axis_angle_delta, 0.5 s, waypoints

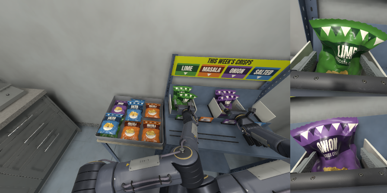R 606 -591 966, 99 0 -16, 0 -100 0, 110. L 607 -240 966, 98 -1 -21, -1 -100 -1, 110. Base. Camera 54 5 1542, 71 8 -70, 10 -99 0

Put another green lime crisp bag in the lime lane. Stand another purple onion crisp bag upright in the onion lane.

right position: -9.3 0.2 3.7; rotation: 0.01 1.00 0.02 18.2
left position: -9.4 0.1 3.9; rotation: 0.00 1.00 0.00 18.6; gripper: 11.0
base: 0.0 0.0 0.0
